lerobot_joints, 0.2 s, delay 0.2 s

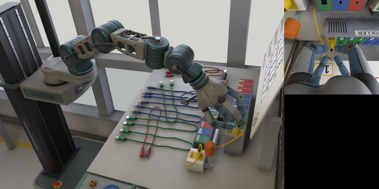R joints 8 11 54 47 -16 39 -50, 889 -179 998, 64 0 -76, 54 71 45, 32, tips 0 -25 158, 25 0 157, 0 26 157, -29 0 157. Torso joints 582. Base. Camera 953 -899 1634, -37 72 -59, 92 38 -12
{"j1.pos": 8.3, "j2.pos": 11.3, "j3.pos": 54.5, "j4.pos": 46.5, "j5.pos": -16.0, "j6.pos": 39.4, "j7.pos": -50.4, "grip.pos": 20, "thumb_x.pos": 0.0, "thumb_y.pos": -25.2, "thumb_z.pos": 157.7, "index_x.pos": 25.3, "index_y.pos": 0.0, "index_z.pos": 157.4, "middle_x.pos": 0.0, "middle_y.pos": 25.7, "middle_z.pos": 157.4, "ring_x.pos": -29.0, "ring_y.pos": 0.0, "ring_z.pos": 157.5, "t1.pos": 582.0, "forward.pos": 0.0, "left.pos": 0.0, "turn_left.pos": 0.0}

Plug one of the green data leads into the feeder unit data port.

{"j1.pos": 1.4, "j2.pos": 23.1, "j3.pos": 37.2, "j4.pos": 67.0, "j5.pos": -18.7, "j6.pos": 42.2, "j7.pos": -53.7, "grip.pos": 21, "thumb_x.pos": 0.0, "thumb_y.pos": -26.6, "thumb_z.pos": 157.7, "index_x.pos": 25.9, "index_y.pos": 0.0, "index_z.pos": 157.6, "middle_x.pos": 0.0, "middle_y.pos": 26.8, "middle_z.pos": 157.5, "ring_x.pos": -27.0, "ring_y.pos": 0.0, "ring_z.pos": 157.8, "t1.pos": 582.6, "forward.pos": -0.1, "left.pos": 0.0, "turn_left.pos": 0.0}
